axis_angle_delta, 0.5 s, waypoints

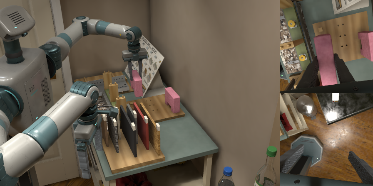R 439 -282 379, 0 0 -100, 0 -100 0, 128. L 407 566 247, 1 0 -100, 91 42 1, 41. Base. Camera 785 -1100 1146, -18 84 -51, 98 19 -4

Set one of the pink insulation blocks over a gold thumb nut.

right position: 0.0 0.0 0.0
left position: -11.0 4.2 7.2; rotation: 0.01 0.10 0.99 3.6; gripper: 3.5
base: 0.0 0.0 0.0
